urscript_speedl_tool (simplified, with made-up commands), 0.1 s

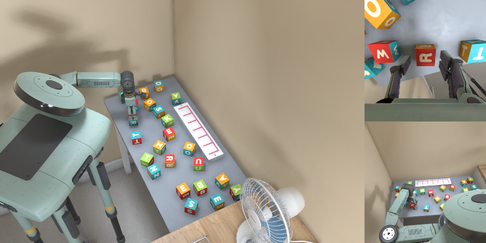R -293 1540 1416, 0 100 0, 12 0 -99, 68. Camera 1620, -1 75 66, 100 1 0

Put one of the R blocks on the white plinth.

speedl(in_tool([-0.016, 0.012, 0.051, 0.07, -0.05, -0.09]), a=5)
rq_move(111)
